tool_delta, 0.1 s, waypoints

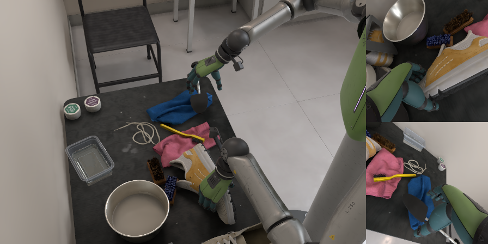R 82 1001 1056, -1 100 0, -99 -1 -14, 93, tips 15 -7 124, 21 100 126, 4 100 125, -13 101 122, -28 100 104. L 109 1036 637, 34 92 20, 83 -40 39, 71, tips 15 -3 126, 21 -91 126, 4 -87 127, -12 -85 122, -28 -85 109. Camera 1101, 0 75 67, 100 0 0

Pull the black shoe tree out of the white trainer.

R505500499501499500501i500500499m500500500r500500500l500500500 L500500500501499500486t501479501i500521499m500513498r500505500l500500500
